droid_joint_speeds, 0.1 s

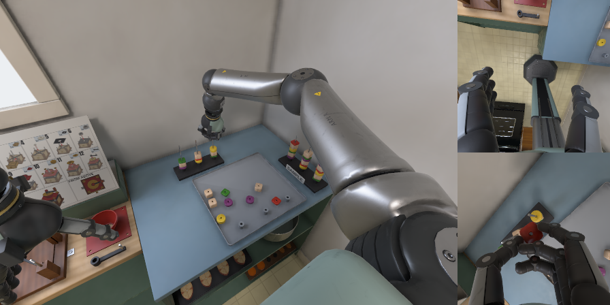R joints 99 32 -114 59 -62 1 -107, 758 -347 202, 35 -10 -93, -66 -74 -17, 0, tips 0 -26 145, 23 15 147, 0 -15 123, -23 -20 110. L joints 138 34 -112 130 -69 34 -85, 389 133 365, 0 0 -100, 0 -100 0, 126, tips 0 76 145, 23 -74 147, 0 -74 147, -23 -74 147. Torso joints 843. Base. Head -32 42. Camera 127 -45 727, 63 -39 -67, -53 -85 0

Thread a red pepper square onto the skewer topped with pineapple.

[-0.07, -0.17, -0.06, -0.44, 0.06, 0.18, -0.20, 1.00, 0.000, 0.000, 0.000, 0.000, 0.000, 0.000, 0.000, 0.000, 0.000, 0.000, 0.000, 0.000, 0.00, 0.00, 0.00, -0.01, 0.00, 0.00, -0.01, 0.00, 0.000, 0.000, 0.000, 0.000, 0.000, 0.000, 0.000, 0.000, 0.000, 0.000, 0.000, 0.000, 0.000, 0.000, 0.000, 0.00, 0.00, 0.00]
